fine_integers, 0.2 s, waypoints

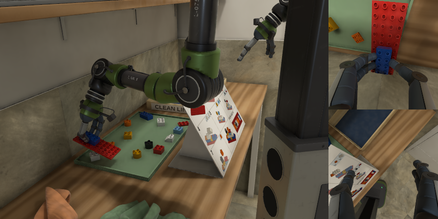R 533 -117 301, 42 10 -90, 26 -97 1, 126, tips 0 -75 146, 12 74 147, -12 74 147. L 330 558 105, 26 21 -94, -85 51 -12, 25, tips 0 20 144, 12 -22 147, -12 -22 146. Base. Camera -561 385 544, 92 -9 -38, -12 -99 -4
53340,-11722,30110,-29990,-3959,-6747,12610,0,-7485,14559,1152,7365,14673,-1151,7365,14673,33012,55788,10502,-14016,24261,727,2526,0,2045,14402,1151,-2180,14666,-1151,-2202,14638,0,0,0

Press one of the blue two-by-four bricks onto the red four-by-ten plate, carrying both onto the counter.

53551,-11690,30003,-30002,-3960,-6738,12610,0,-7483,14560,1151,7360,14675,-1151,7361,14675,25772,58259,9106,-15081,26196,-237,1021,0,-422,13328,1152,5,13896,-1152,-22,13878,0,6,1
